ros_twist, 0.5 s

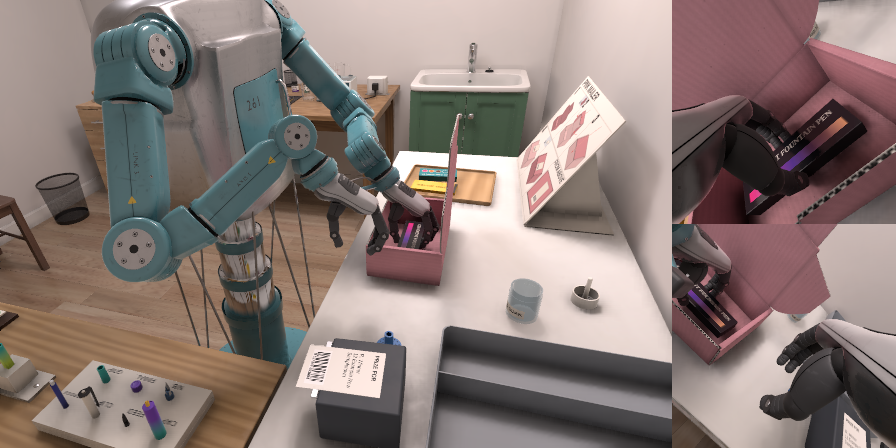R 378 -200 133, -7 -1 -100, 99 11 -7, 44, tips 15 17 124, 21 76 125, 4 76 125. L 451 -6 28, 1 0 -100, -100 2 -1, 43, tips 15 -16 125, 21 -74 125, 4 -74 125. Base. Camera 563 -822 553, -29 81 -50, 95 30 -6

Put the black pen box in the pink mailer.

right_twist: {linear: {x: 0.000, y: 0.000, z: 0.000}, angular: {x: 0.00, y: 0.00, z: 0.00}}
right_gripper: {position: 0.044}
right_thumb: {thumb_x: 0.000, thumb_y: 0.000, thumb_z: 0.000}
right_index: {index_x: 0.000, index_y: 0.000, index_z: 0.000}
right_middle: {middle_x: 0.000, middle_y: 0.000, middle_z: 0.000}
left_twist: {linear: {x: 0.001, y: -0.002, z: 0.001}, angular: {x: -0.02, y: 0.00, z: 0.00}}
left_gripper: {position: 0.044}
left_thumb: {thumb_x: -0.002, thumb_y: 0.025, thumb_z: 0.003}
left_index: {index_x: 0.000, index_y: -0.014, index_z: 0.002}
left_middle: {middle_x: 0.000, middle_y: -0.008, middle_z: 0.000}
cmd_vel: {linear: {x: 0.000, y: 0.000}, angular: {z: 0.000}}
